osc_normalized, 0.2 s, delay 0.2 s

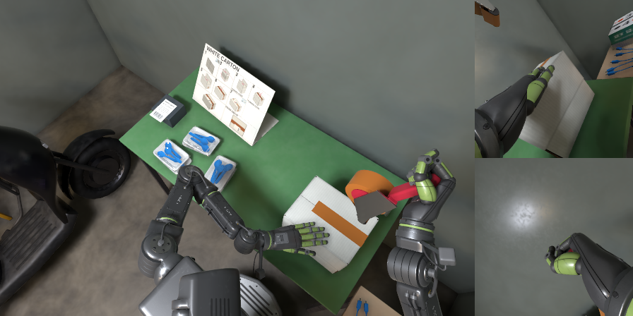R 542 -120 737, 40 86 32, 90 -43 4, 0, tips 36 65 102, 21 42 64, 6 40 64, -10 36 61, -22 35 59. L 378 -34 168, 34 -26 -90, -69 59 -43, 33, tips 56 -104 74, 27 -147 93, 4 -157 98, -18 -147 94, -40 -124 84. Base. Camera 110 -99 1311, 29 36 -89, 68 -73 -7

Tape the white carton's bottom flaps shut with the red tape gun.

[0.050, 0.284, -0.076, -0.046, -0.006, 0.002, 1.00, 0.000, 0.000, 0.000, 0.000, 0.000, 0.000, 0.000, 0.000, 0.000, 0.000, 0.000, 0.000, 0.000, 0.000, 0.000, 0.000, 0.000, 0.000, 0.000, 0.000, 0.000, 0.66, 0.000, 0.000, 0.000, 0.001, 0.010, 0.010, 0.004, 0.008, 0.009, -0.001, 0.006, 0.007, -0.002, 0.000, -0.011, 0.000, 0.000, 0.000]
